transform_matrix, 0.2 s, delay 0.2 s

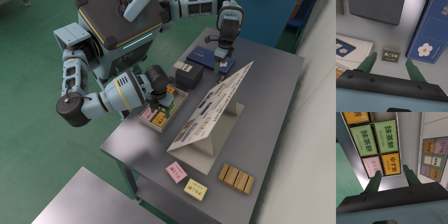R 483 -141 935, 2 1 -100, 94 33 2, 60. L 488 261 964, 0 1 -100, -25 97 1, 80. Base. Camera 915 -496 1677, -44 41 -80, 68 73 0
right matrix: -0.334 0.942 0.019 0.483 0.943 0.334 0.013 -0.141 0.006 0.022 -1.000 0.935; gripper: 0.060
left matrix: -0.968 -0.249 0.000 0.488 -0.249 0.968 0.007 0.261 -0.002 0.007 -1.000 0.964; gripper: 0.080
base: 0.000 0.000 0.000

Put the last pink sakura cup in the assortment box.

right matrix: -0.403 0.915 0.017 0.483 0.915 0.403 0.014 -0.141 0.006 0.022 -1.000 0.966
